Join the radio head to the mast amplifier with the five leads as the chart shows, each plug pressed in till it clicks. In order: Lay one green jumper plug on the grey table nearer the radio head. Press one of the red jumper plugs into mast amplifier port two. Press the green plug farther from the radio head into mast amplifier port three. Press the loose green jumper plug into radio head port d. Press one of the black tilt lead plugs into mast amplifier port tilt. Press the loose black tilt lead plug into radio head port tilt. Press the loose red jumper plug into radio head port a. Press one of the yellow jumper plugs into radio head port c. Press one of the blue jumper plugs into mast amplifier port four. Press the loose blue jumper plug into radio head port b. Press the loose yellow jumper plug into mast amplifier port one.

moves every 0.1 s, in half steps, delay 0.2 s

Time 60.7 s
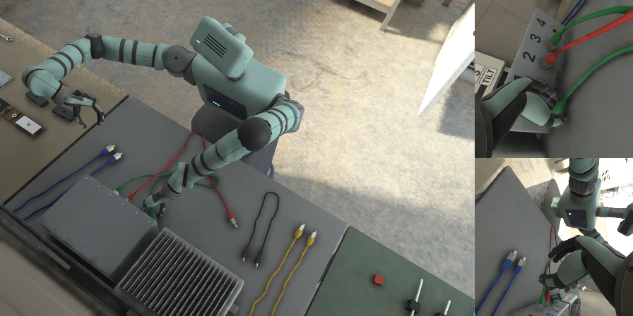C558 R398747433522585452591500542034t513516604i520563606m505563605e391728507 L455782366494594467594516529024t512479604i520442606m505443605e529689389

Lt500496500i500506500m500501500
L504500500t501500500i500503500m500501500
Lt501493498i499504498m500504498
Lt502486496i498507497m500508497
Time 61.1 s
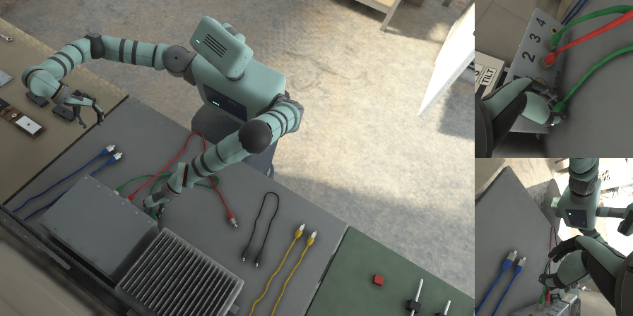C558 R398747433522585452591500542034t513516604i520563606m505563605e391728507 L455782366494594467594516529016t512475605i521447606m505446606e530690388

Lt502481493i498509496m499510495
Lm499509496
Li499509497m499509496
hold
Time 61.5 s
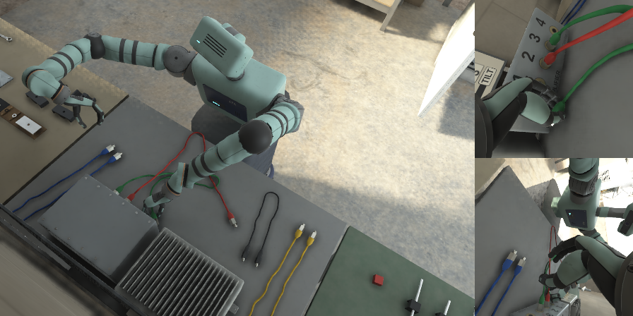C558 R398747433522585452591500542034t513516604i520563606m505563605e391728507 L455782366494594467594516529013t512474604i520448605m505448605e530690388

L503494501e503508492
L500480506e509500494
L501462514e514486503
L509438529501504502500e530472505
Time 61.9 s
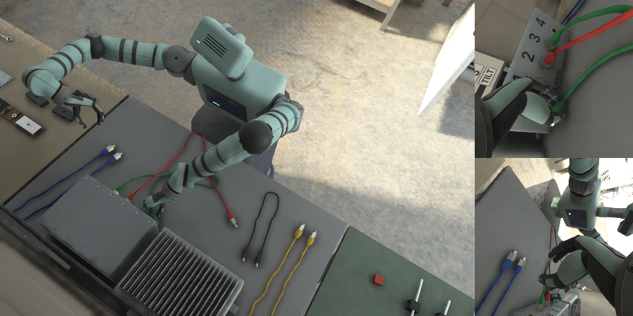C558 R398747433522585452591500542034t513516604i520563606m505563605e391728507 L455782366494594467594516529013t513474604i521448605m505448605e531690387

L520422539504510500500e554466500
L549422547506522500500e589474481
L578436550510532498500e621490469
L595446539512538502500e640506468
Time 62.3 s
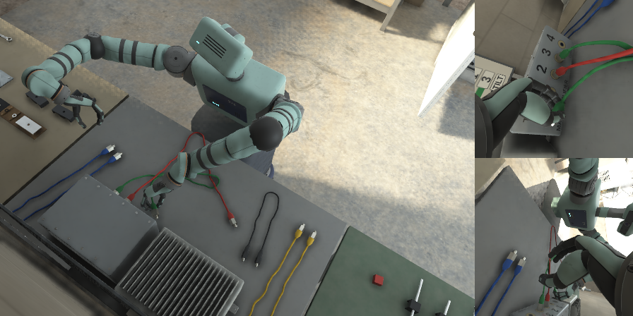C558 R398747433522585452591500542034t513516604i520563606m505563605e391728507 L456770371492595469595516526013t513474604i521448605m505448605e539684388

L598458525513542506500e639514481
L579474509512538508500e605514494
L558488498510530509500e571508504
L547492488506524509500e561522497
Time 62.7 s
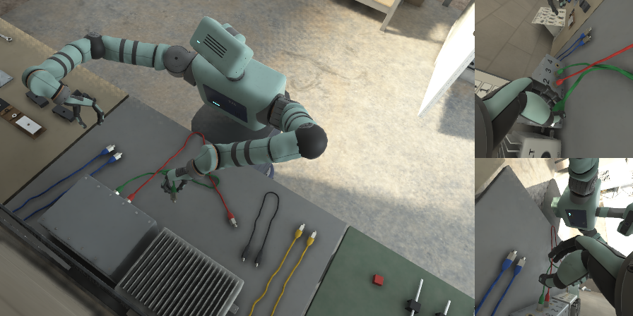C558 R398747433522585452591500542034t513516604i520563606m505563605e391728507 L474758380483596479599517501013t513473604i521448605m505448605e569684382

L546496480502526510500e577574471
L556502467500534511500t500485495i498509497m500508497e592618461
L564506451494538507500t500483494i498510497m500509497
L556510436487538499500
